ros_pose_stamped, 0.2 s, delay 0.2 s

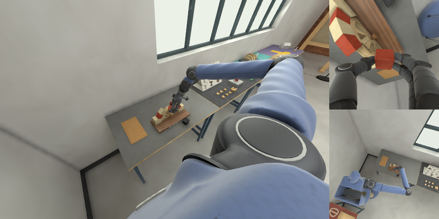R 599 -551 193, 24 25 -94, -73 69 0, 41, tips 0 -32 176, 15 31 178, -15 32 178. Base. Head -40 45. Camera 116 -63 875, 54 -45 -72, -64 -76 0
pose: {position: {x: 0.5989, y: -0.5509, z: 0.1927}, orientation: {x: -0.389, y: 0.904, z: 0.068, w: 0.162}}
gripper: {position: 0.0407}
thumb: {thumb_x: 0.0000, thumb_y: -0.0318, thumb_z: 0.1762}
index: {index_x: 0.0152, index_y: 0.0314, index_z: 0.1780}
middle: {middle_x: -0.0152, middle_y: 0.0315, middle_z: 0.1777}
base: {forward: 0.0000, left: 0.0000, turn_left: 0.000}
head: {pan: -0.700, tilt: 0.791}

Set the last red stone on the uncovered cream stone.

pose: {position: {x: 0.6328, y: -0.5573, z: 0.2163}, orientation: {x: -0.518, y: 0.843, z: 0.075, w: 0.124}}
gripper: {position: 0.0259}
thumb: {thumb_x: 0.0000, thumb_y: -0.0185, thumb_z: 0.1722}
index: {index_x: 0.0152, index_y: 0.0204, index_z: 0.1752}
middle: {middle_x: -0.0152, middle_y: 0.0206, middle_z: 0.1748}
base: {forward: -0.0001, left: -0.0001, turn_left: 0.000}
